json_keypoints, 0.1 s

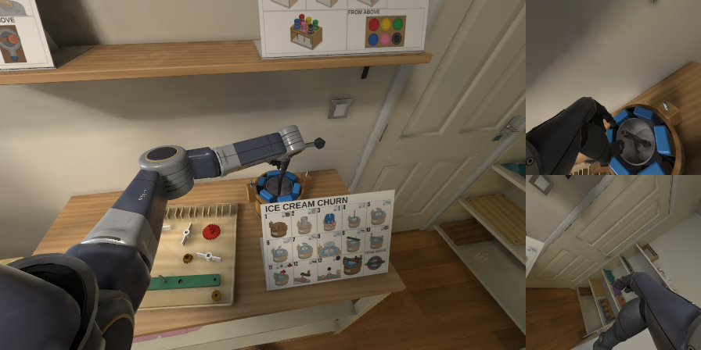R 357 -402 1279, 26 -33 -91, 89 -29 36, 96, tips 15 -12 123, 21 106 124, 4 106 125, -13 107 122, -28 104 102. L 676 117 1076, 0 0 -100, -89 -46 0, 15, tips 15 -26 124, 15 -68 126, 6 -43 72, -10 -41 63, -22 -39 57. Base. Camera 113 21 1598, 69 20 -69, 28 -96 0
{"right": {"points": [325.7, -362.5, 1388.3, 305.6, -385.0, 1258.5, 408.3, -419.0, 1300.2], "thumb": [14.9, -12.0, 123.1], "index": [21.1, 105.6, 124.2], "middle": [3.9, 106.3, 125.3], "ring": [-12.5, 106.7, 121.6], "little": [-28.1, 104.4, 102.2]}, "left": {"points": [675.3, 116.7, 1195.8, 660.2, 108.7, 1075.8, 691.4, 124.7, 1075.9], "thumb": [15.3, -25.6, 124.2], "index": [15.1, -68.5, 125.7], "middle": [6.5, -43.0, 71.5], "ring": [-10.4, -40.9, 63.2], "little": [-21.5, -39.1, 57.3]}, "base": [0.0, 0.0, 0.000]}

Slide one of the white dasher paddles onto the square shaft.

{"right": {"points": [325.8, -362.5, 1388.2, 305.6, -385.1, 1258.4, 408.3, -419.1, 1300.1]}, "left": {"points": [675.7, 116.5, 1200.8, 660.3, 108.6, 1080.7, 691.9, 124.8, 1080.9], "thumb": [15.4, -25.5, 124.2], "index": [14.7, -68.6, 125.6], "middle": [6.5, -43.2, 72.7], "ring": [-10.4, -41.0, 65.2], "little": [-20.9, -39.3, 58.3]}, "base": [0.0, -0.1, 0.000]}
